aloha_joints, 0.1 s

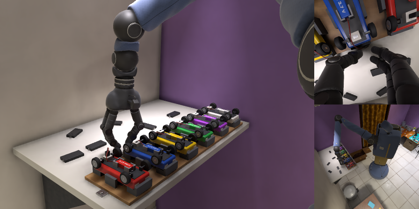R joints 7 120 -35 122 -49 14 88, 435 -682 850, 4 5 -100, 89 46 6, 20, tips 0 -22 177, 15 21 178, -15 21 178. Torso joints 587. Base. Camera 356 108 1231, -4 -95 -31, -100 3 3
[0.124, 2.093, -0.616, 2.128, -0.857, 0.240, 1.540, 0.13, 0.000, -0.022, 0.177, 0.015, 0.021, 0.178, -0.015, 0.021, 0.178, 0.587, 0.000, 0.000, 0.000]

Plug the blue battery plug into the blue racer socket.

[0.064, 2.073, -0.556, 2.135, -0.878, 0.205, 1.510, 0.10, 0.000, -0.018, 0.176, 0.015, 0.018, 0.177, -0.015, 0.018, 0.177, 0.587, 0.000, 0.000, 0.000]
